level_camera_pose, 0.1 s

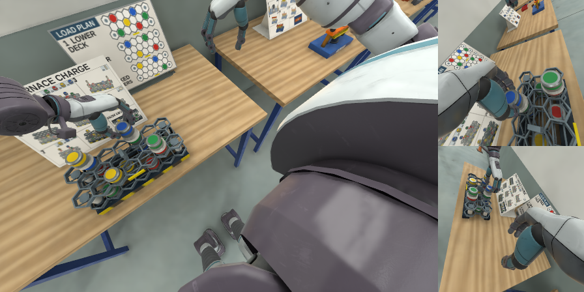R 22 326 540, 1 100 1, -100 1 -7, 67, tips 22 14 153, 34 101 155, 9 102 155. L -333 450 289, 0 100 0, -37 0 -93, 41, tips 22 -26 153, 34 -88 155, 9 -88 155. Base. Head -38 64. Camera 651, 0 90 43, 100 0 0
R506581385501600501400501493067t500500500i500500500m500500500 L417613322500600500463500407041t500500500i500500500m500500500 B500500500 E500500

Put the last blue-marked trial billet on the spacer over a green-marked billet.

L417613322500600500463500407027t503473493i498514497m499512496
